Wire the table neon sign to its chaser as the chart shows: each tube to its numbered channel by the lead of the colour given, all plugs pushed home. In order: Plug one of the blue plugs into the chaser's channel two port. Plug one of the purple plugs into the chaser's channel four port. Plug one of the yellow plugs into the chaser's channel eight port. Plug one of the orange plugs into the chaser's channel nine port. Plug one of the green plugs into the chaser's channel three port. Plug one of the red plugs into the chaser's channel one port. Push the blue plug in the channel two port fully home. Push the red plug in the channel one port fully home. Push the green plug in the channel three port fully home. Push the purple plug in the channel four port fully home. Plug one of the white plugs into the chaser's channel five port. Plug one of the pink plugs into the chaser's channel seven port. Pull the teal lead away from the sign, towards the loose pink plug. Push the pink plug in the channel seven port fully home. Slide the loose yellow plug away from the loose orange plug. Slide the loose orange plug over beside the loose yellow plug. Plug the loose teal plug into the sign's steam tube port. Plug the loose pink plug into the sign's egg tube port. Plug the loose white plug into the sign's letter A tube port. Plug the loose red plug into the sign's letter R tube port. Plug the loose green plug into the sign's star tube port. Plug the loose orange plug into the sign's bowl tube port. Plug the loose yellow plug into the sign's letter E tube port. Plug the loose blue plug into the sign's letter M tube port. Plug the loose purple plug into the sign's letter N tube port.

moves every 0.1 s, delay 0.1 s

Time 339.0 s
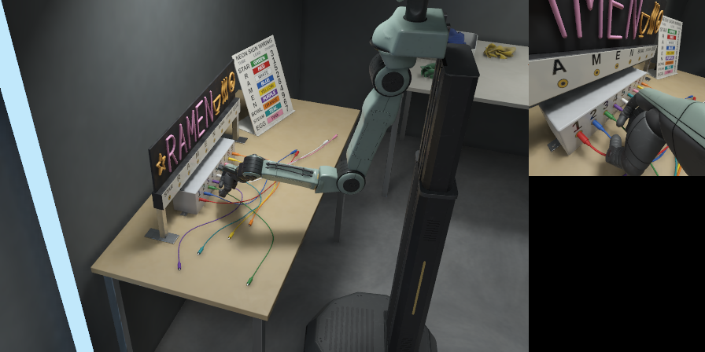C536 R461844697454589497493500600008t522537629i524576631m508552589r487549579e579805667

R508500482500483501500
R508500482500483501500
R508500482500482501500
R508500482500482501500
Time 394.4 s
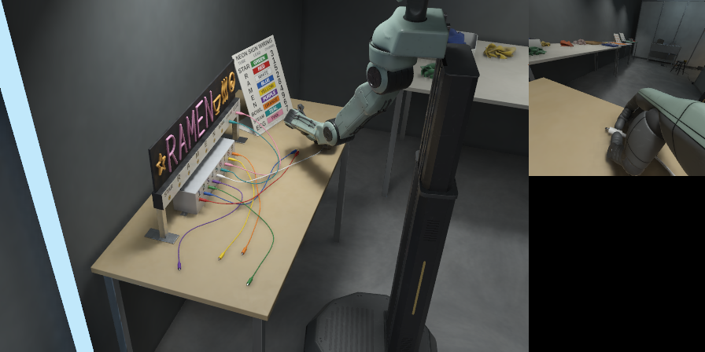C536 R571864813513587547598496479000t522542628i525566630m508553576r486550568e572790717

R489489468500494499500t501503498
R487490460501493498500t501504498i501496498
R485491455501492498500t501505498i501495497
R484492453500492498500t501506498i501494497
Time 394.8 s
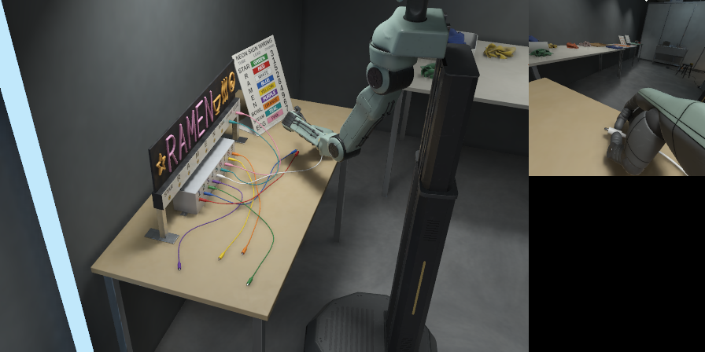C536 R567859800511587548599495487000t523542628i525566631m508554576r486551568e576798701

R484493452500492498500t501506497
R483494452501492499500i500493496r500500499
R483494453502492500500t501508497i501492496m500500499
R482495453503492501500i501492496
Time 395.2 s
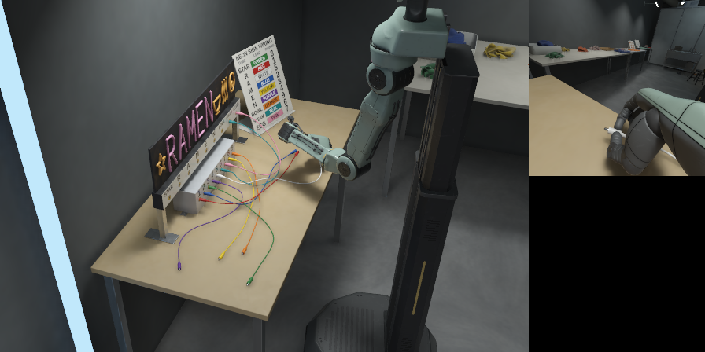C536 R559855779506586550600493500000t523542628i525566631m508554576r486551568e584805683

R480497453504492503500
R479499453506492505500
R479500453506493506500
R479500453506493506500
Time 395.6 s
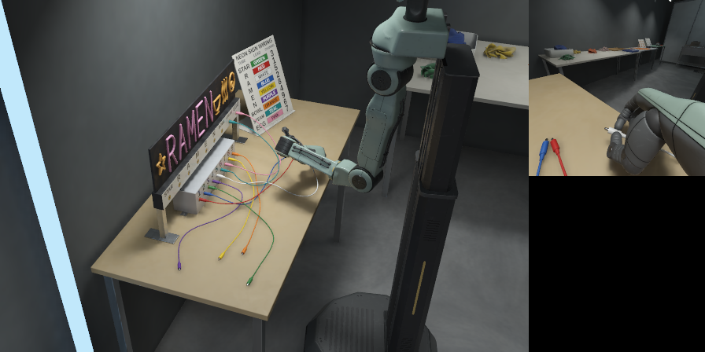C536 R551853758496583556599497511000t523542629i525566631m508554575r486551567e594807670

R478500454506492506500
R478501454506492507500
R478501454506493507500
R478500454505492507500
